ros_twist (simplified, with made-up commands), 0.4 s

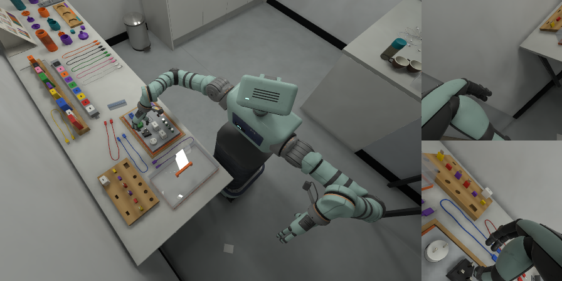R 465 -399 133, -2 0 -100, 100 -8 -2, 36, tips 13 16 104, 20 64 105, 5 64 105. L 352 370 306, 0 0 -100, -100 0 0, 81, tips 13 10 103, 18 -89 104, 3 -90 105. Base. Camera 596 174 1019, -34 -28 -90, -72 69 6

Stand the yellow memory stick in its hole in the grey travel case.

right_twist: {linear: {x: 0.207, y: 0.192, z: -0.018}, angular: {x: -0.01, y: -0.02, z: 0.04}}
right_gripper: {position: 0.036}
right_thumb: {thumb_x: 0.000, thumb_y: 0.000, thumb_z: 0.000}
right_index: {index_x: 0.000, index_y: 0.000, index_z: 0.000}
right_middle: {middle_x: 0.000, middle_y: 0.000, middle_z: 0.000}
left_twist: {linear: {x: 0.000, y: 0.001, z: 0.000}, angular: {x: 0.00, y: 0.00, z: 0.00}}
left_gripper: {position: 0.081}
left_thumb: {thumb_x: 0.000, thumb_y: 0.000, thumb_z: 0.000}
left_index: {index_x: 0.000, index_y: 0.000, index_z: 0.000}
left_middle: {middle_x: 0.000, middle_y: 0.000, middle_z: 0.000}
cmd_vel: {linear: {x: 0.000, y: 0.000}, angular: {z: 0.000}}
